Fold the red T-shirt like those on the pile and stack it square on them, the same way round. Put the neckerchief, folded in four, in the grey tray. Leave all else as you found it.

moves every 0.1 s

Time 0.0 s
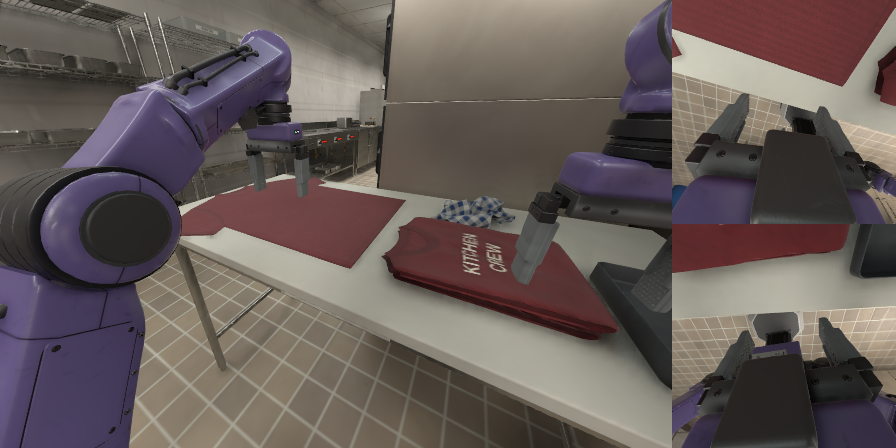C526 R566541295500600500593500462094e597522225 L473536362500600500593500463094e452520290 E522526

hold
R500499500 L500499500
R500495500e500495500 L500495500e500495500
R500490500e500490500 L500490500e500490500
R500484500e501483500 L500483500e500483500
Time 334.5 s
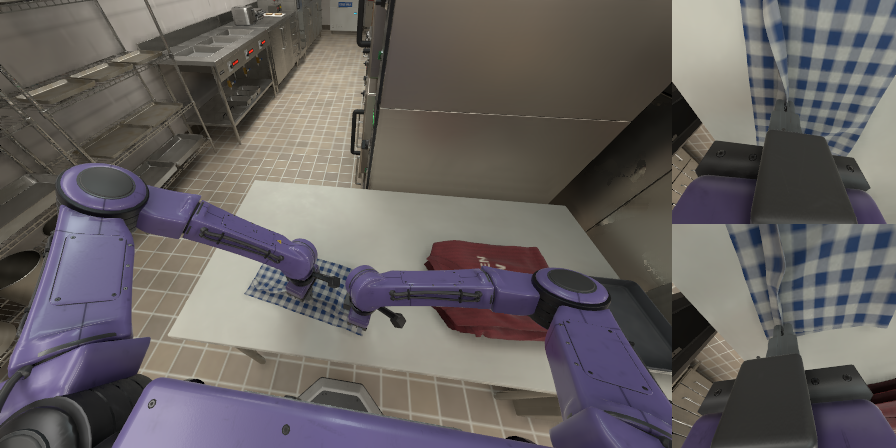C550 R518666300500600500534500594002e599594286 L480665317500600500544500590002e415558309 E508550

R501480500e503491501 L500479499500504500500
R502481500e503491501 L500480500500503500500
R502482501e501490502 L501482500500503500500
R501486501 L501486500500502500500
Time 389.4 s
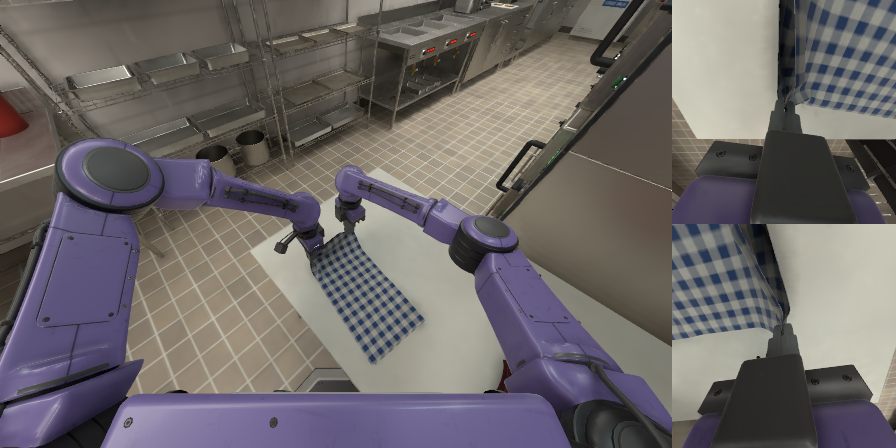C552 R514655363503600496443505582002e570588306 L483657339502600495557495418003e431547303 E500552

R510472487504501504500 L508472487505500503500e506472489
R513467482505500504500 L511467483505500504500e511467486
R515466479505500504500 L513467480506500505500e514466484
R517469477505500504500 L514470478506500504500
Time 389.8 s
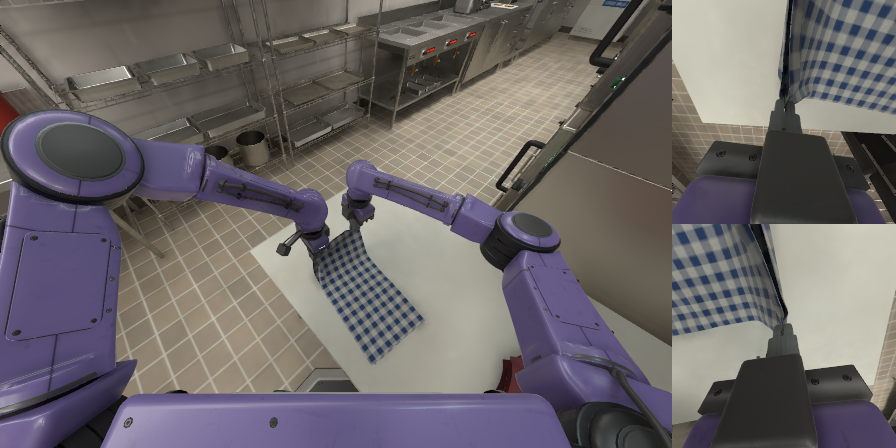C552 R518644357498600503443496582002e583583304 L486645333498600503557504418003e433537298 E500552

R518472476505500504500 L515473476505500504500
R520475473505500504500 L517476475505500504500
R521477471505500503500 L519478472504500504500
R522480468504500503500e539492479 L521482471505500504500
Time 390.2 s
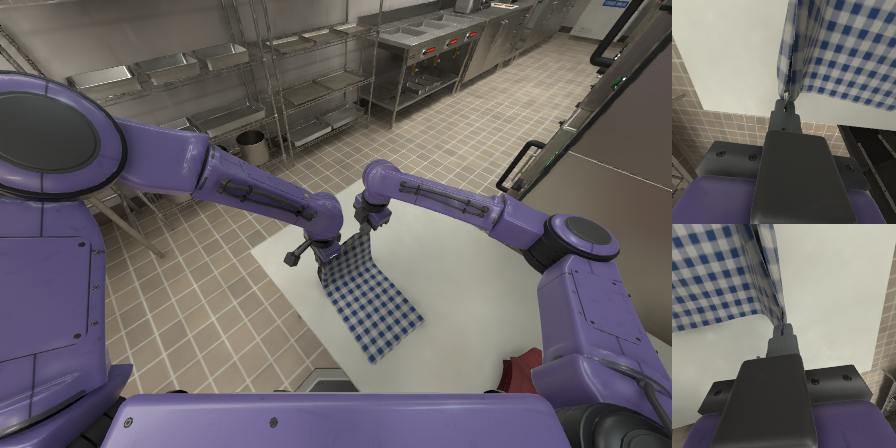C552 R525635348493599510444488582002e598579299 L492637324493599509557511419003e440527292 E500552

R523484468504500503500e538497476 L521486470505500503500
R522489468504500503500 L521490470504500503500
R521493470504500503500 L519493472504500503500
R518496473503500502500 L517496475503500503500e521492488
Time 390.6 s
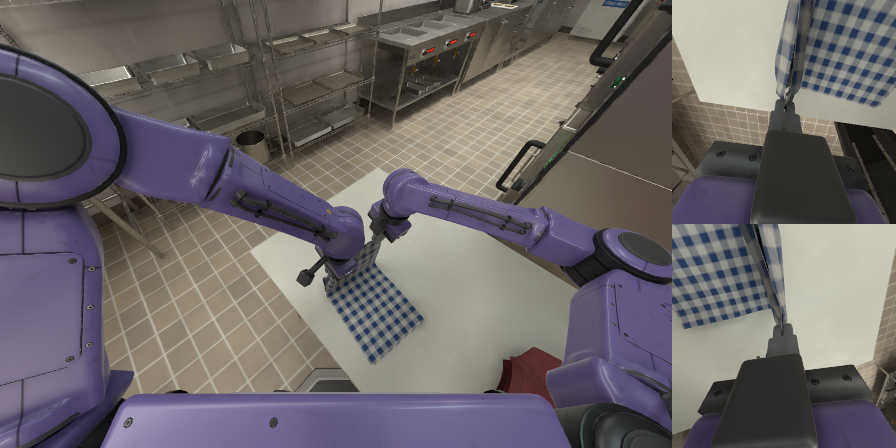C552 R532631337489598515444482581002e610577290 L499633314489598515556518419003e449520285 E500552

R515498479502500502500 L514497480503500502500e515496492
R510499485502500501500 L510499486e508499497
R505500492 Le504500499
hold
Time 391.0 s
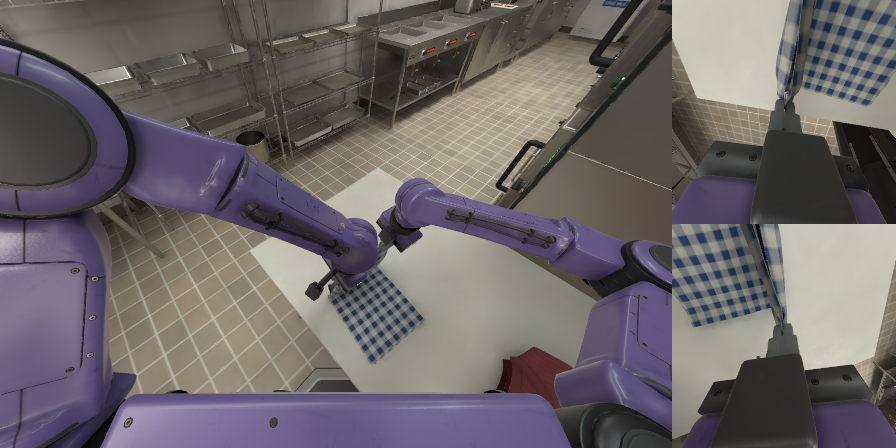C552 R535631332488598517445479581003e616577285 L503633309488598517556521420003e453519283 E500552

L500500500
hold
hold
hold
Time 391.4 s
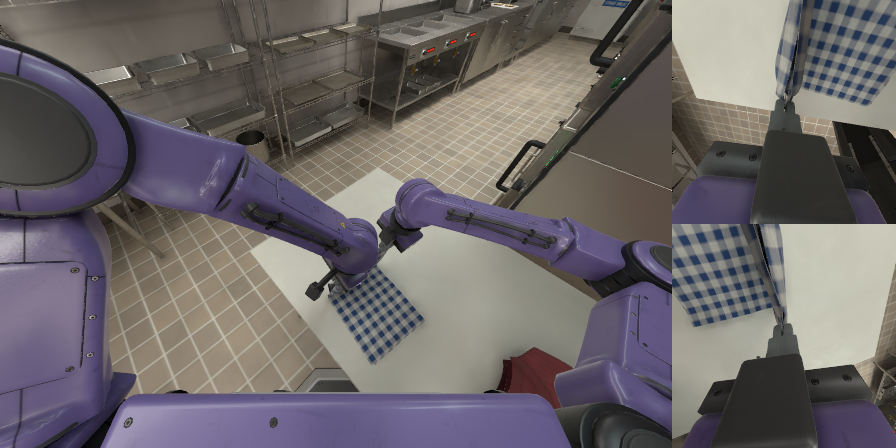C552 R535631332488598517445479581002e616577284 L503633309488598516556520420003e453519283 E500552

hold
hold
R500500502 L499500501
R500500504 L500500504 B497500500
R500500508 L500500507 B493500500
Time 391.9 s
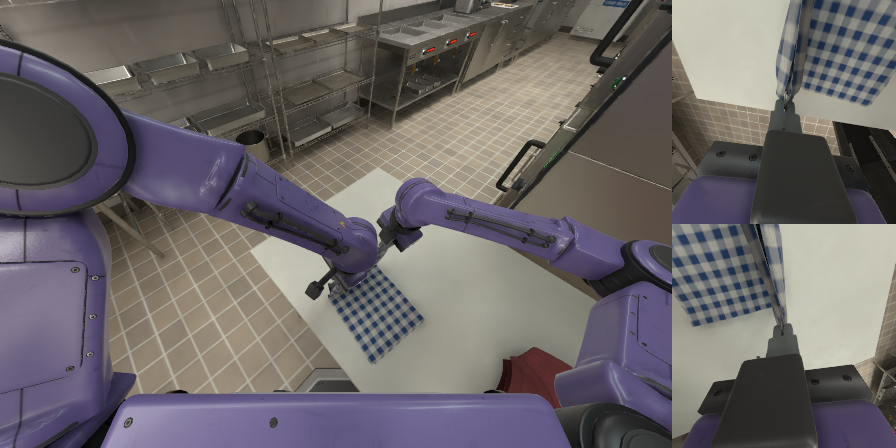C552 R536631333488598517444479581002e616577284 L503633310488598516556520420003e453519283 E500552

R500499510 L500500510 B489500500
R500499512 L500499512 B488500500
R500499514 L500499515501500500500 B486500500
R500500517 L499500517 B485500500
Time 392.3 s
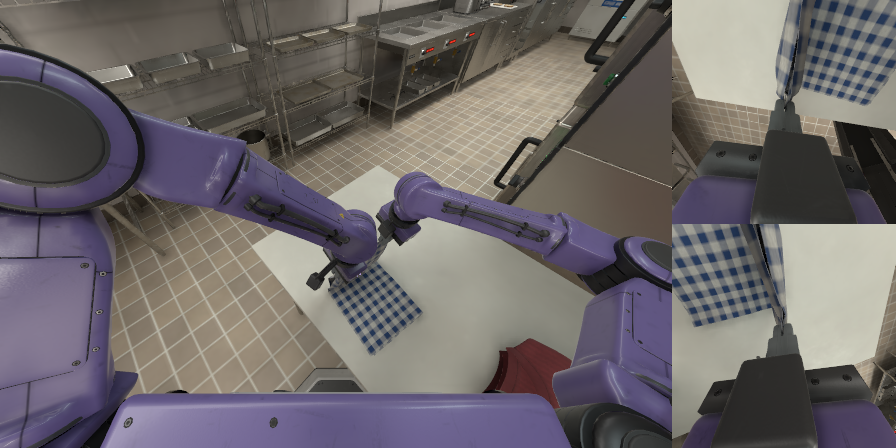C552 R536631338488598517444479581002e615577287 L503633315488598517556520420003e453521286 E500552

R500500518 L499500518 B485500500
R499499516e494504506 L500500516e496507508 B487500500
R500500514 L500500514 B488500500
R500500512 L500500512 B490500500
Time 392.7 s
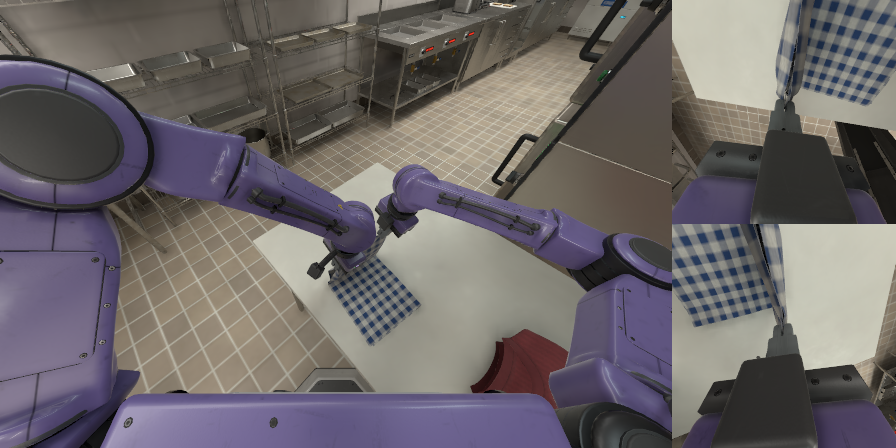C552 R536631343488598517444479581002e613578289 L503633320488598517556521420003e452523288 E500552

R500500509 L500500509 B494500500
hold
hold
hold
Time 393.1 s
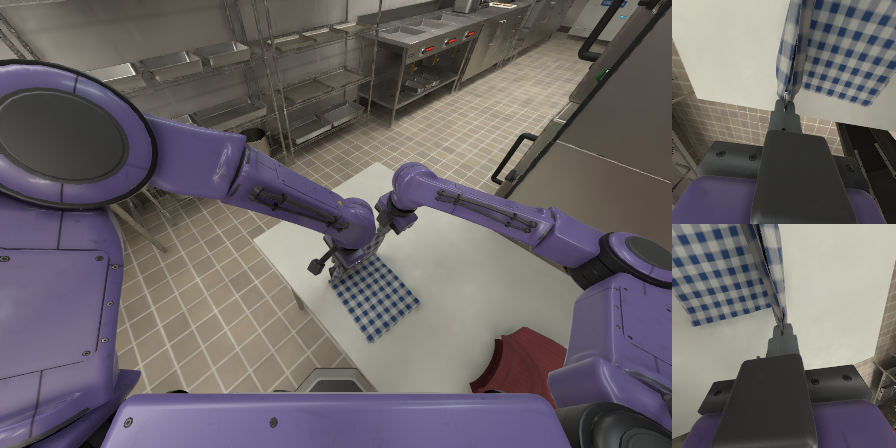C552 R536630345488598517444479581002e612578289 L503633322488598517556521420003e451524288 E500552

hold
hold
hold
hold
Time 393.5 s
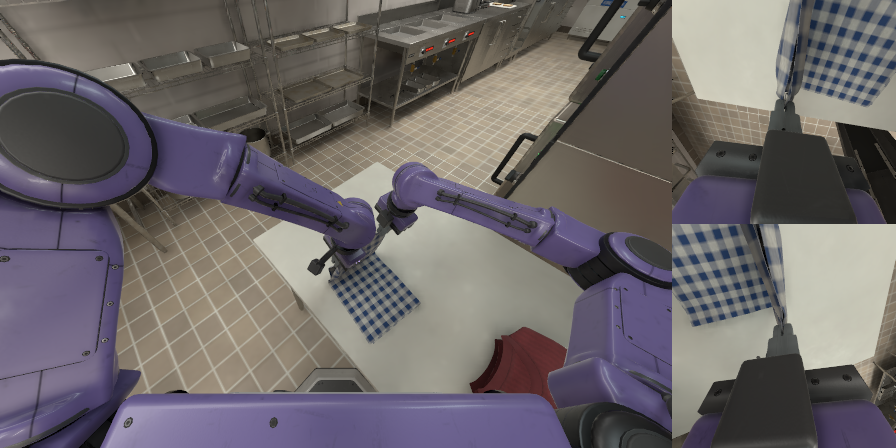C552 R536630345488598517445479581002e612578289 L503633322488598517556521420003e451524288 E500552

hold
Le488509510
Le476520520
Le466531528
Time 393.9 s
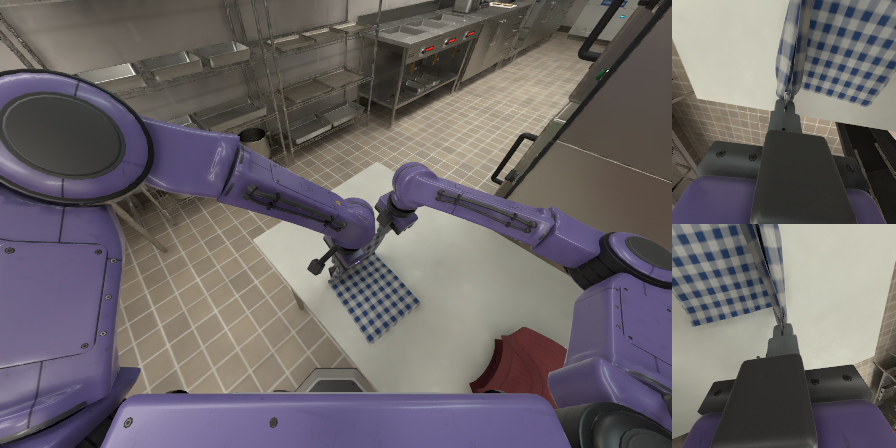C552 R535631345488598517445479581002e612578289 L503633322488598517556521420003e448526291 E500552

Le464538529
Le466543527
Le468549525
Le472551521
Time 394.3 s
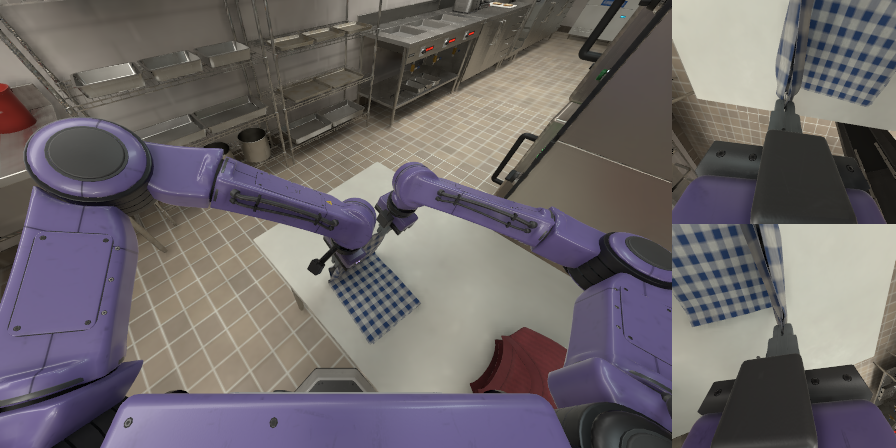C552 R536631345488598517445479581002e612578289 L503633322488598517556521420003e436540300 E500552

Le476554518
L500500500e481555514
Le482555510
Le488557507
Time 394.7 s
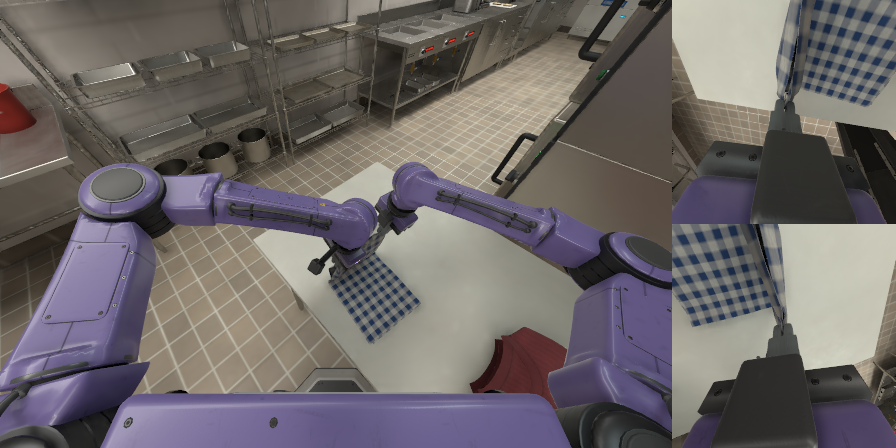C552 R536630345488598517445479581002e612578289 L503633322488598517556521420003e428559306 E500552

Le491557504
R501500498 L501500498e496549501
R505501491501500501500 L505501492501500501500e505525501
R511500484502500501500 L510501485502500501500e513505502
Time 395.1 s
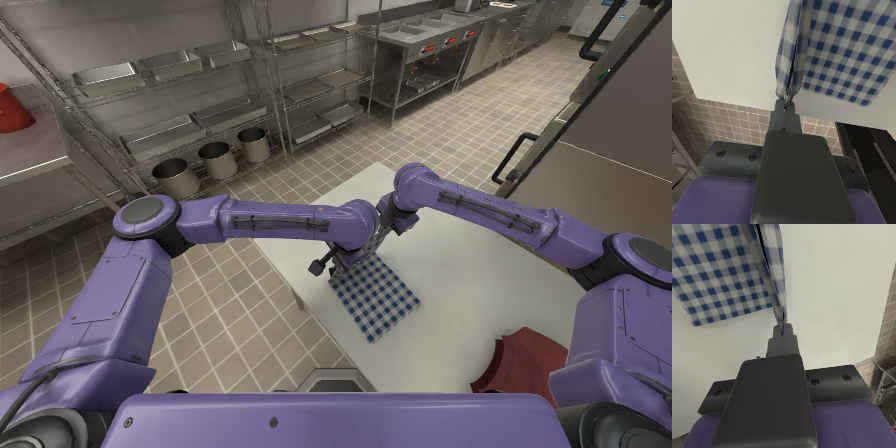C552 R537630343488598518445479580003e613578288 L504633320488598517556521420003e427575306 E500552

R518504474503500502500 L516504475503500502500e520494503
R522507468504500502500 L521506469504500503500e526493504
R524509466504499503500 L522509467504500503500
R523512467504499503500 L521511469504500503500
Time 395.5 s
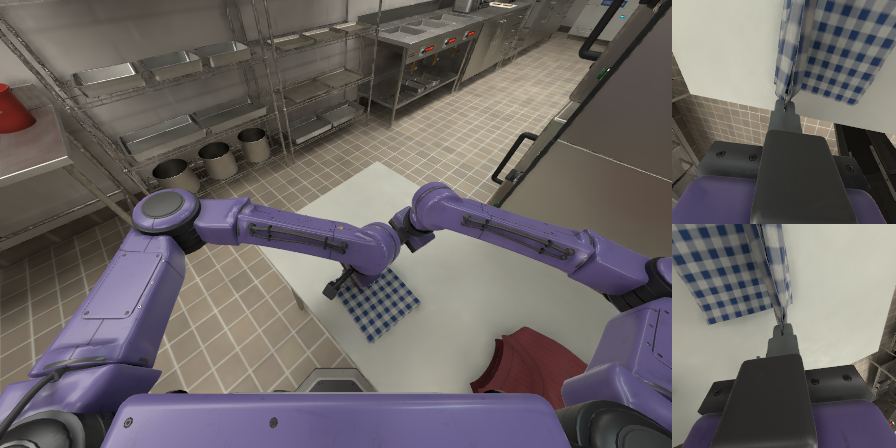C552 R544632333485596522445473579003e621578278 L510634311484596522555527421003e434573308 E500552

R521514469503499503500 L519513470503500502500
R520517471503500502500 L518516472503500502500
R519522471503500502500 L518520473503500502500
R519525472503500502500 L518524474503500502500
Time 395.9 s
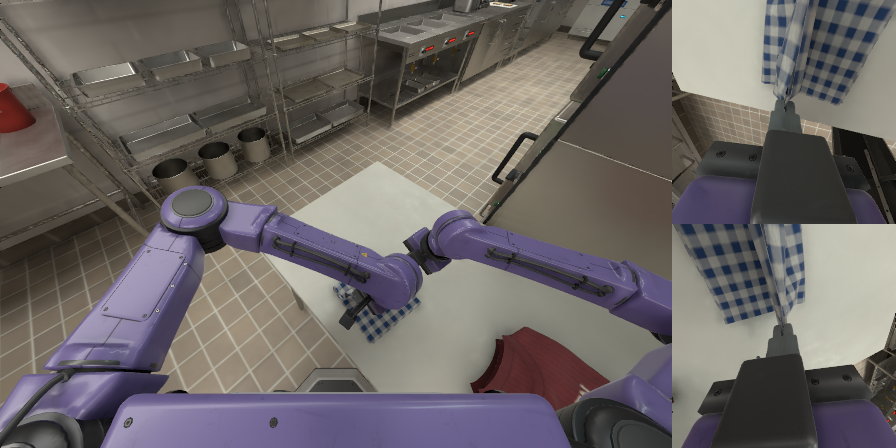C552 R551639323482595526446468578003e630579264 L517640301482595526555532422003e446571308 E500552

R518530474503500502500 L518528475503500502500
R517532476503500503500 L516530477503501502500e529523494
R514534479503500502500 L513532480503501502500e524531493
R512534482503500502500 L511532483503500502500e520533492
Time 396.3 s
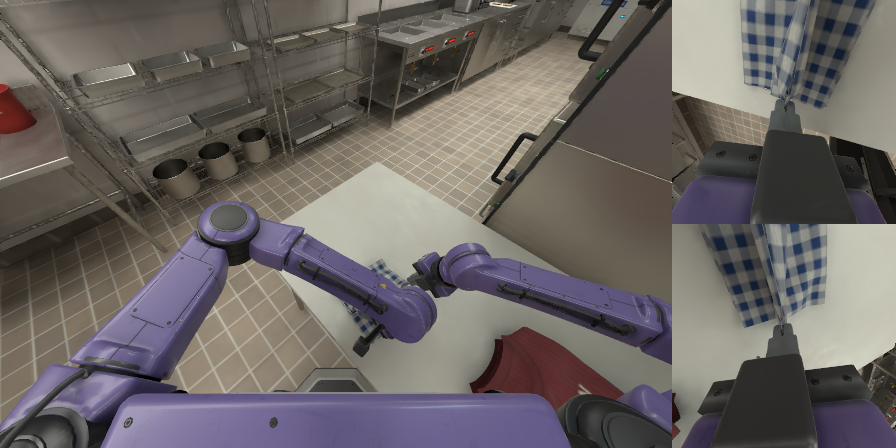C552 R556650315479593530447464576003e633579252 L522652293479593529553536423003e456578306 E500552

R509534485 L509532486503500501500e518525492
R508532488502500501500 L507530489502500501500e516520492
R507526492 L506525492e510516494
R505519495501500501500 L504518494501500500500e508512495
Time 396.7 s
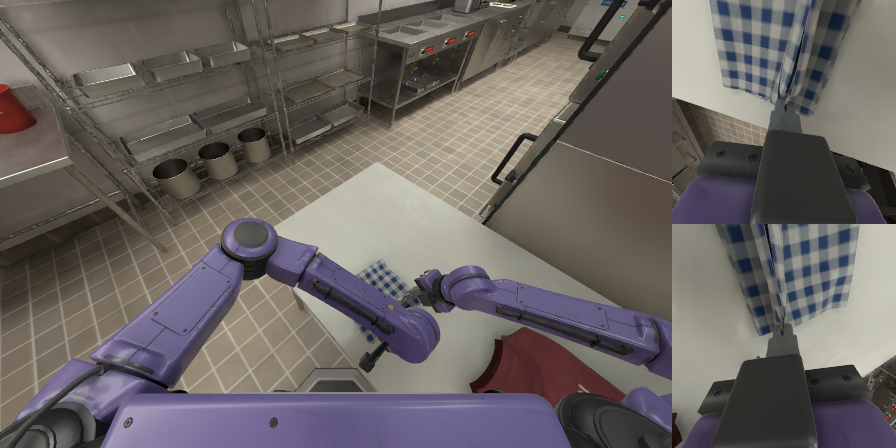C552 R559661311478592532447462576003e634580248 L525662290478592531553538424003e462586303 E500552

R502511497 L502510497501500500500
hold
hold
hold
hold
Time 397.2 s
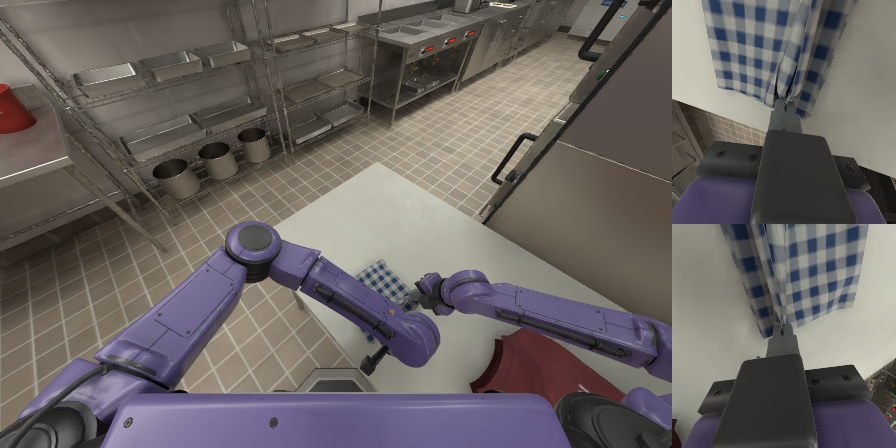C552 R559663310478592532447461576003e634580247 L525663289478592532553539425003e463588302 E500552

R501500497505500504500 L500500497505500504500
R502500493510500507500 L500500494510500507500
R504502490514501509500 L500501493513500509500e531495488
R503503490514500510500 L501501494510500507500e521501490
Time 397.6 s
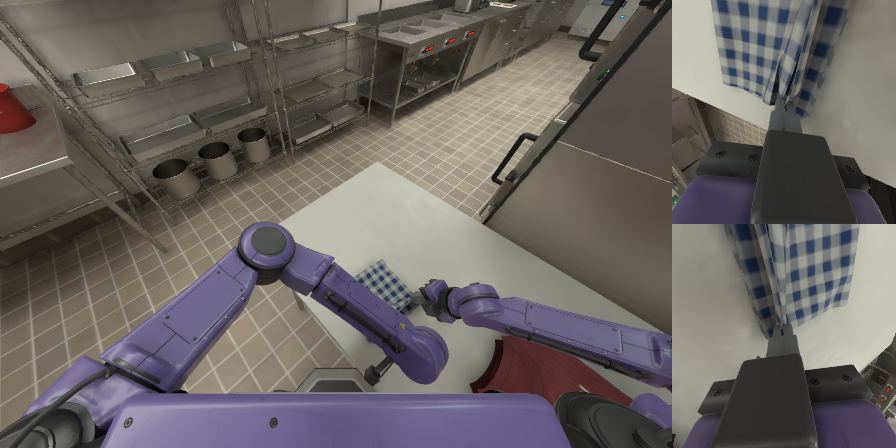C552 R560663308471586542451449571003e635578242 L525664288471586542549551429003e470585300 E500552

R503507493510500507500 L501505496e510510493
R501509496 L500508498e503514495
R500508498 L500508500
L500505500
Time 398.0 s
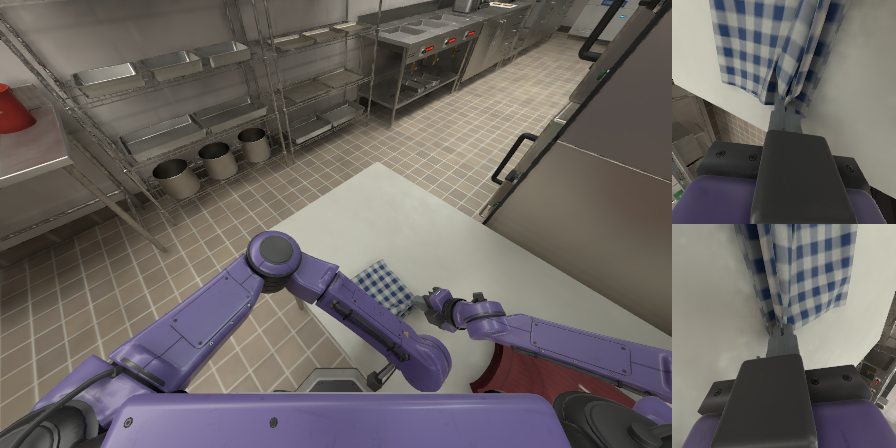C552 R561666306467582547453442567003e636576238 L526666287469584544548554431003e473589298 E500552

hold
L500500499
R500500500
R500500501500500500524 L499500500500500500523
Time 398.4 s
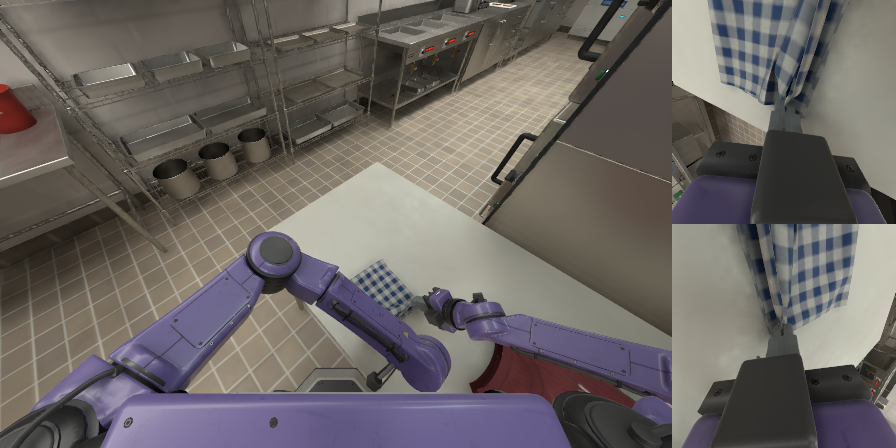C552 R561666306467582547453442567003e636576238 L525666287469584544548553431003e472590298 E500552

R499500502 L499500501
R499500502499500499500 L499500501501500500500e497506500
R498500503 L499499501e495509500
R498499503498500499500 L499499501e496510499
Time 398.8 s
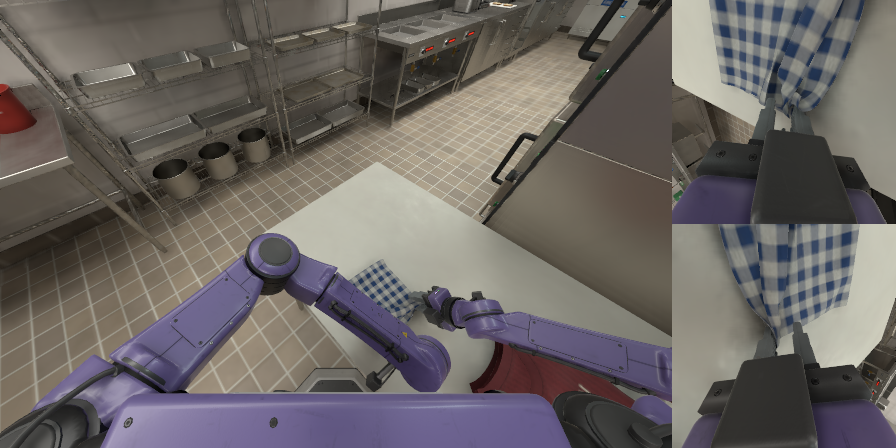C552 R560666307468582547453443568027e636577239 L525666287469584544548554431026e472591298 E500552

R498499503498500499500 L498499502e496506500
R498499503 L498499501501500501500e498503500
R498500502499500499500 Le500501500
hold
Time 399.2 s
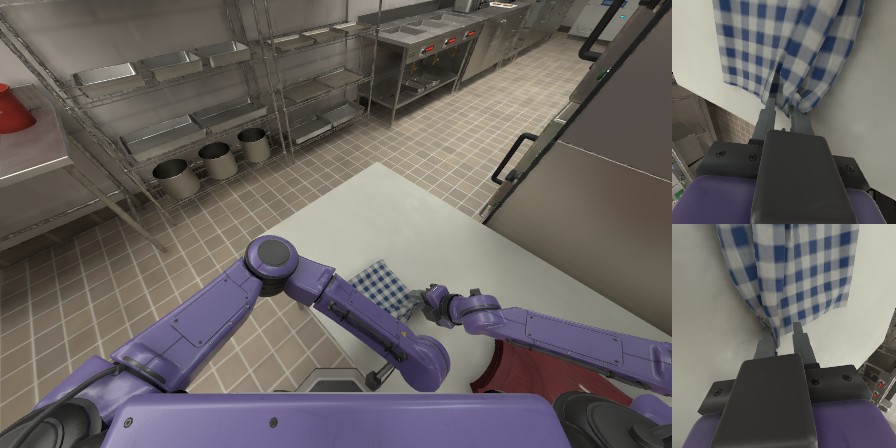C552 R560666308469584545452445569027e636577240 L525665287469584545548555432026e471593298 E500552

L500500500
hold
hold
R501500498498500498500 L501501498497500498500
R503500495495500496500 L503501496495500496500
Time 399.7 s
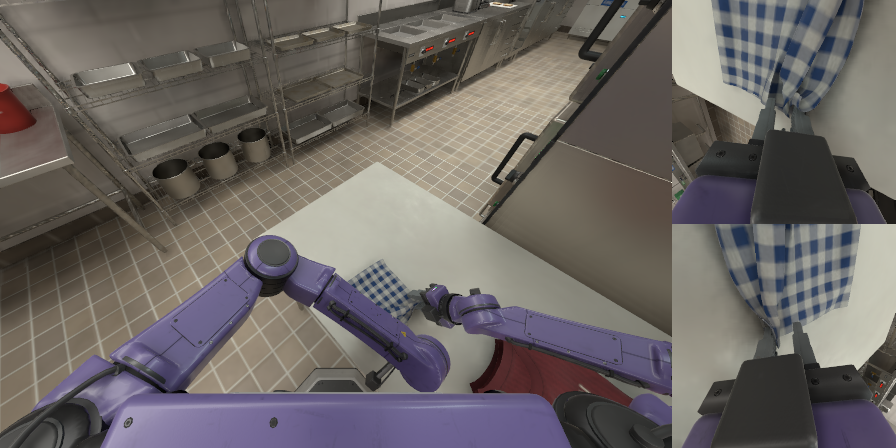C552 R560666308470585544452447569027e635578241 L525666287469584544548554431026e471593298 E500552

R506501492491500494500 L506502492491500493500
R507501489489500493500 L507502491489500492500
R507501488488500492500 L507502490488500492500
R506501489489500492500 L507501490489500492500
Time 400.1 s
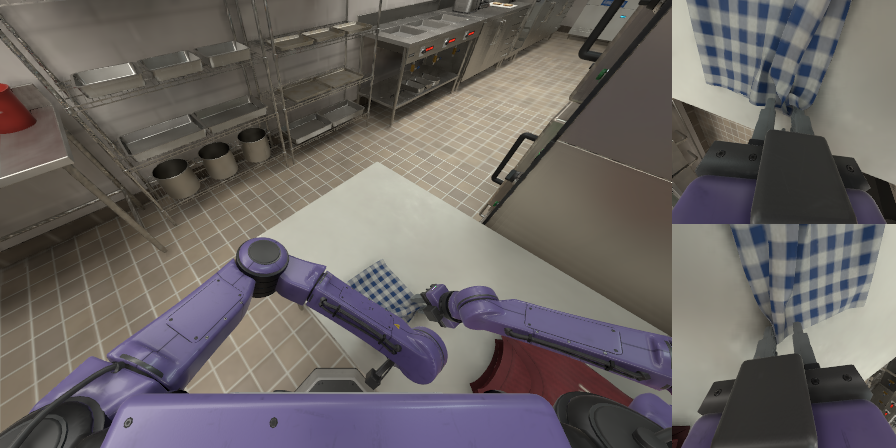C552 R562666304477592533448460575027e635578241 L527666284477592533553540425026e466596299 E500552

R505501491491500493500 L506501491491500493500
R504501494493500495500 L504501494493500495500e488512499
R502500496 L502501496e492508499
R501500498
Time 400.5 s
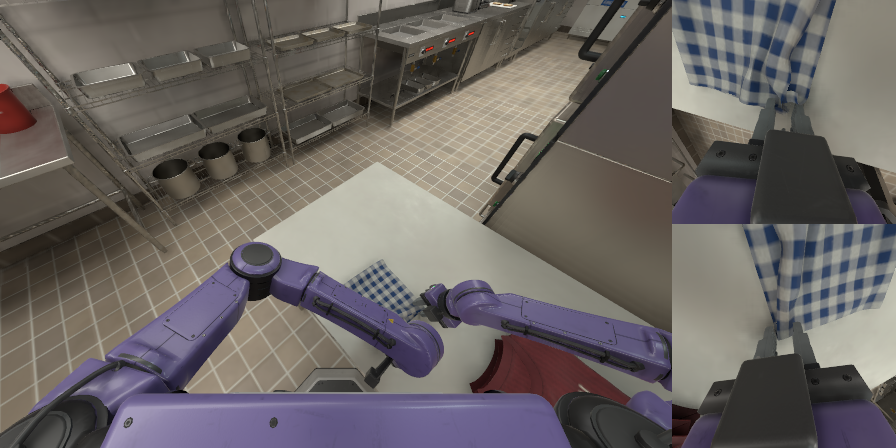C552 R564667302482595526446469578027e635579244 L529667282482595525554531422026e462600299 E500552

hold
hold
R502501497498500499500 L502500498498500498500
R504501495496500497500 L504500495496500497500
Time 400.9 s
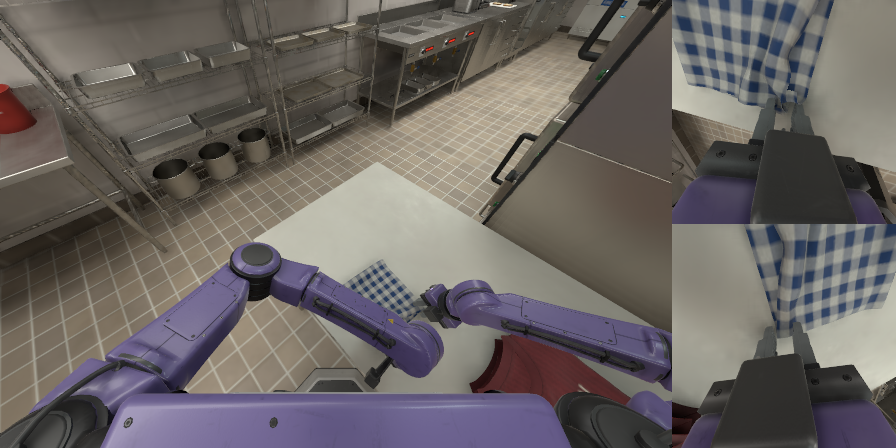C552 R564667302483595525446470578027e635579244 L529667282483596524555530422026e462600299 E500552

R506501492493500495500 L506501492493500495500
R508501490492500494500 L507501489492500494500
R509502488491500494500 L508502488491500494500
R509502487491500494500 L509502487491501494500
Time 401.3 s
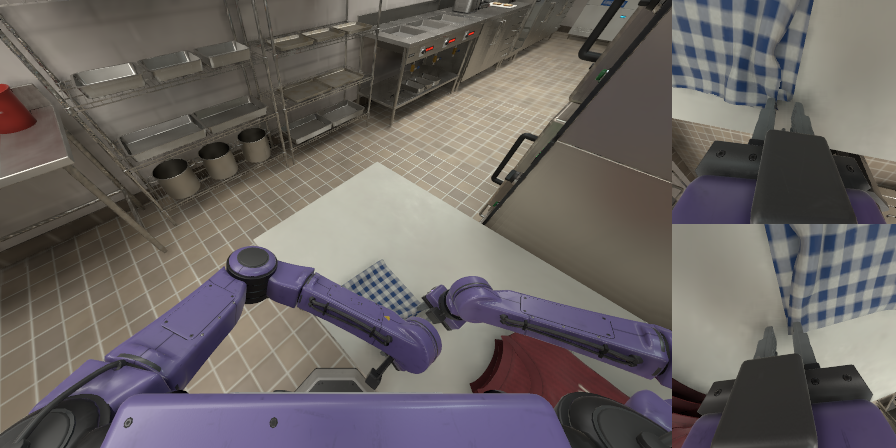C552 R567667298489598516444481581027e635579245 L532667278490598515556518419026e460603298 E500552

R509502487491500494500 L508501488491500494500e492513496
R508501488491500494500 L507501489492500494500
R507501491493500495500 L506500491493500495500
R504500493495500496500 L504501493495500496500
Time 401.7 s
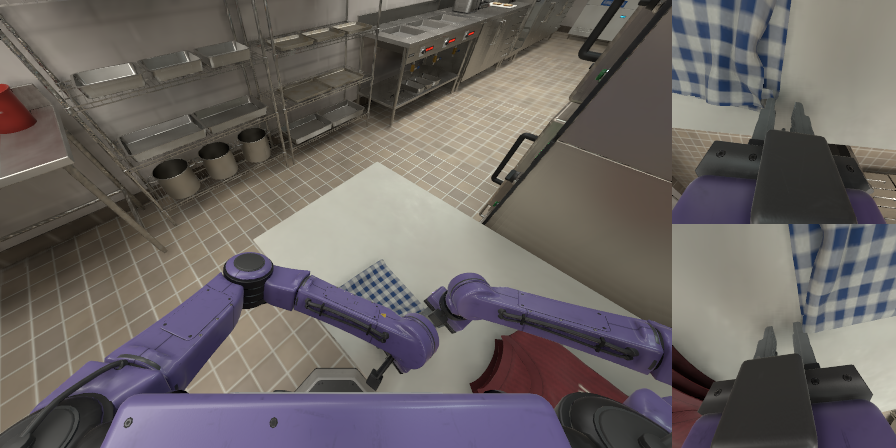C552 R570668294496600506443493582027e635579246 L534668274496600506557507418026e457606297 E500552

R503501496497500498500 L503501496
hold
hold
hold
hold
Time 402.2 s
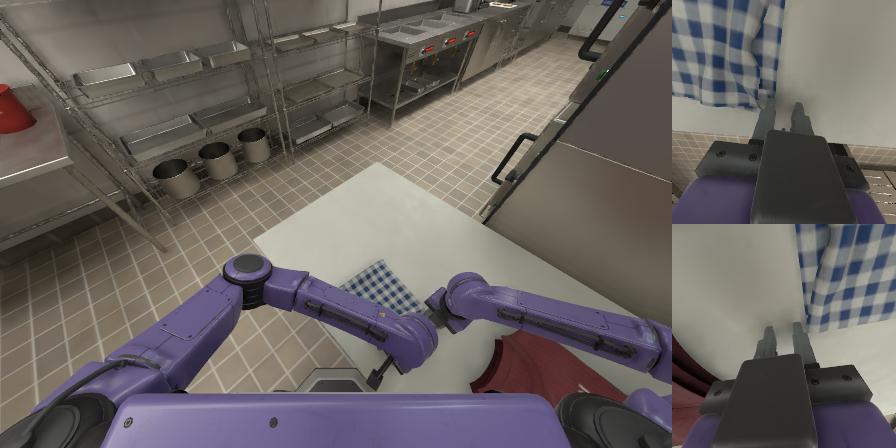C552 R570668293497600504443495582027e635580247 L535668274497600504557505418026e456607297 E500552

R496489503499499499508 L497489503499500500508
R491478509 L494478509e491491507
R483471520498499498500 L488471521498500499500
R475473531498500498500e489511538 L480473532498500499500
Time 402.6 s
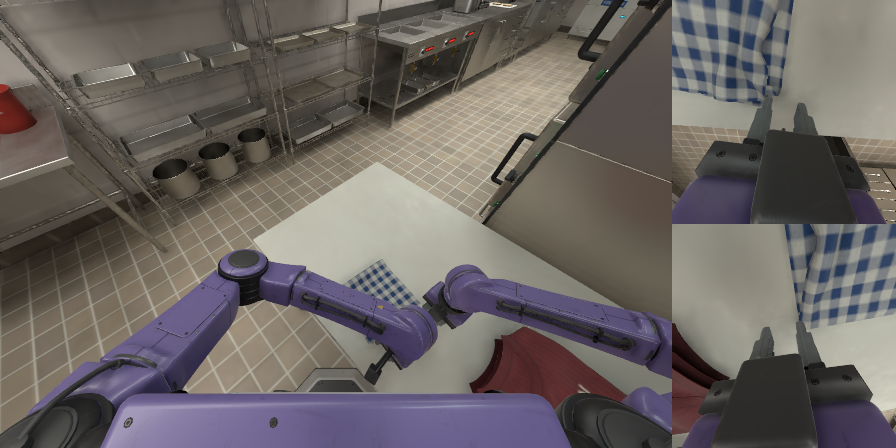C552 R567662296498600503442496582035e634580250 L533662276498600503557504418034e454605299 E500552

R468478542497500498500e482516552 L473479543497500498500
R463484549 L468484549
R462491552498500498500 L466492552497500498500e455496503
R462497552498500498500 L466497551e458500499
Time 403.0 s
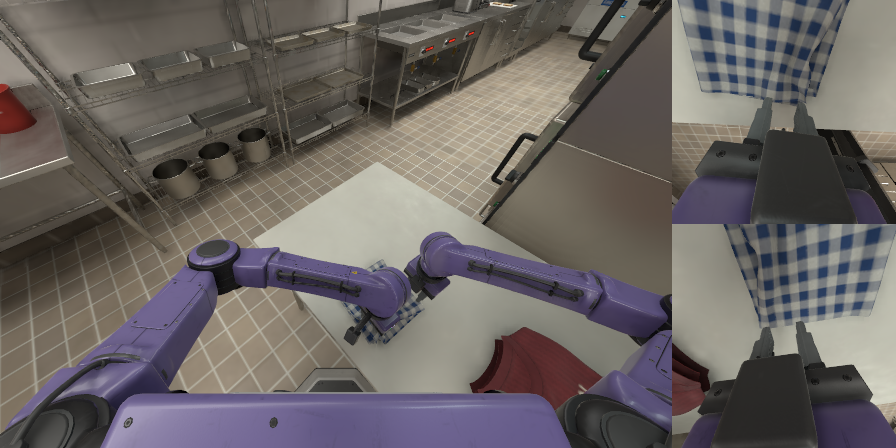C552 R556656312500600500442500582035e626585268 L523656292500600500557500418034e440601302 E500552

R463502551497500498500 L466503550497500498500e461504495
R464505550497500498500 L467505549e465504494
R467507545 L470508545498500498500e472504494
R472510539499500499500 L474510538498500499500e478504494
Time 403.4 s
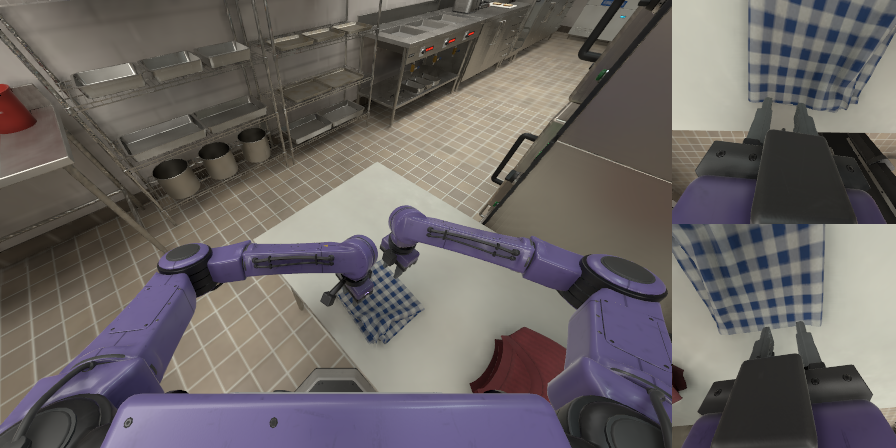C552 R544657329503600496442505581035e612588287 L512657309502600497557496418034e428603300 E500552

R479514529499500499500 L480514528498500499500e485506494
R486516521 L486515519e491507494
R493513511 L493512510
hold
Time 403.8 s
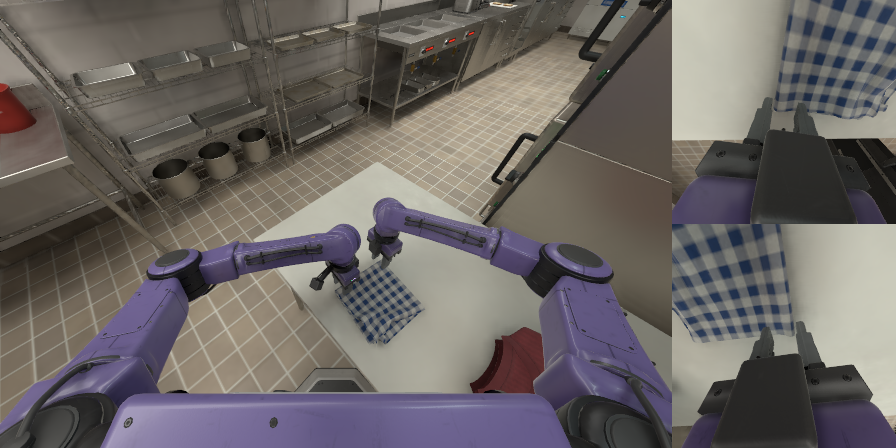C552 R538662337504600494442507581035e603591293 L506662317503600494557494418034e424605298 E500552

hold
hold
hold
L500500500
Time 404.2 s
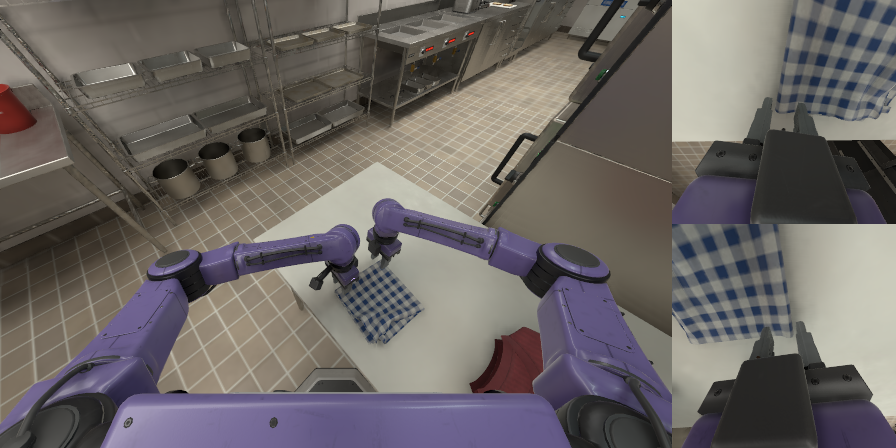C552 R537662338504600495442506581035e603592293 L506662317503600495557494418034e423605298 E500552

hold
L500501500
R501503500 L500503500
R501506501500501500500 L500506500
R501510501 L501509500
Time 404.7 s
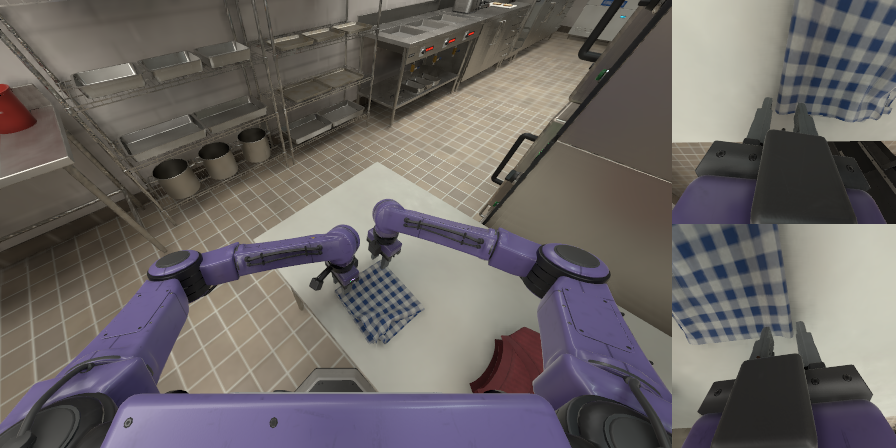C552 R538663338504600495442506582035e603592293 L506663317503600495557494418034e423605298 E500552

R501512501 L501512499
R501513501 L501513499
R501512501 L501512500
R501510501 L501510500
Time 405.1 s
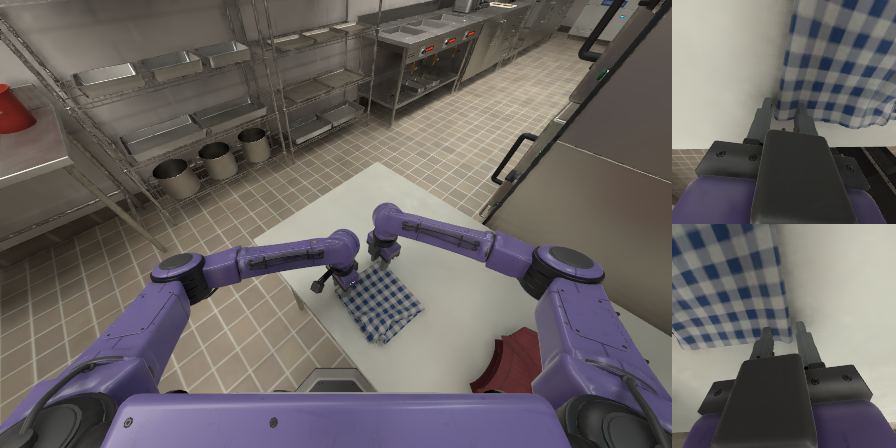C552 R538667338504600495443506582035e602593293 L507667317503600495557494418034e424607297 E500552

R501507501 L500507500e500507496
R500504501 Le500506497
L500502500
hold
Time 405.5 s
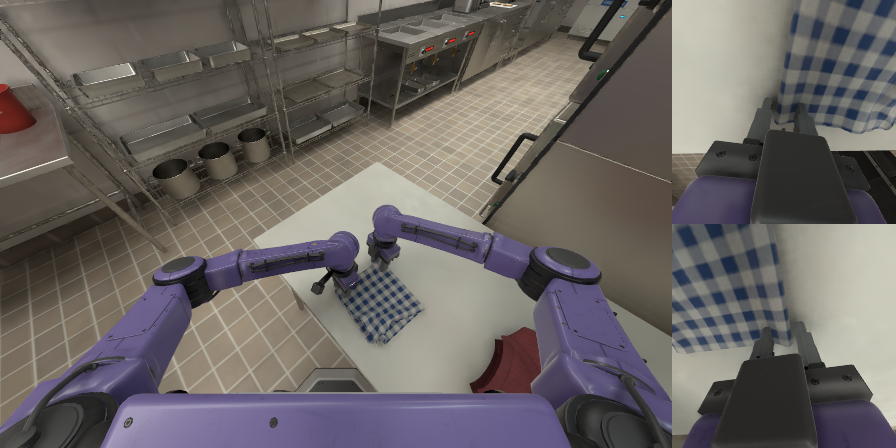C552 R538669339504600495443506582035e602594293 L507669317503600495557494418034e424608296 E500552

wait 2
R500501500
R500502500 L500502500
R500503499 L500503499
R500504499 L500505499
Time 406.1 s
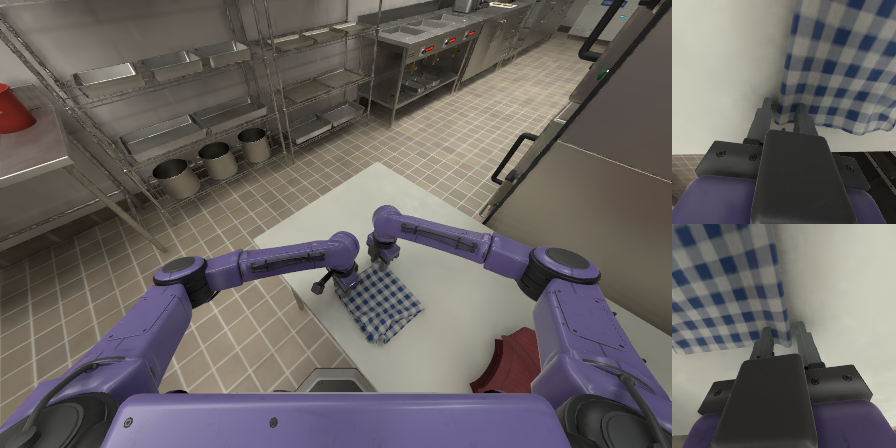C552 R538670339504600495443506582035e601594293 L507670317503600495557494418034e425609296 E500552

R500504499 L500505500
R500504500 L500505500
R500504500 L500504500
hold
